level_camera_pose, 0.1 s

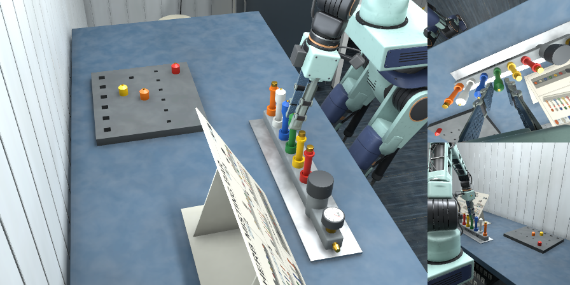R 180 691 965, -22 98 -2, 7 0 -100, 32. Base. Camera 834, 0 62 78, 100 1 0
R545673491478598498507500400032 B500500500

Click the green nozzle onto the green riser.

R545673491479598498507500400034
